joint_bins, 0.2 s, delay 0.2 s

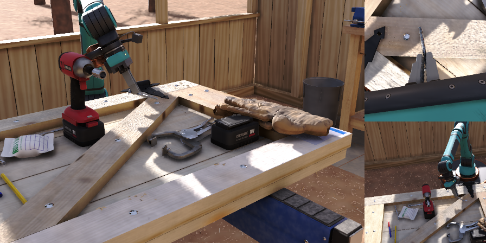R joints 23 23 75 25 70 99, 902 -258 935, 36 28 -89, 76 -64 11, 6. Camera 1966 -897 1292, -74 57 -35, 61 79 -2

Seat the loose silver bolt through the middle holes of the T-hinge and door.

120 123 131 101 132 129 0
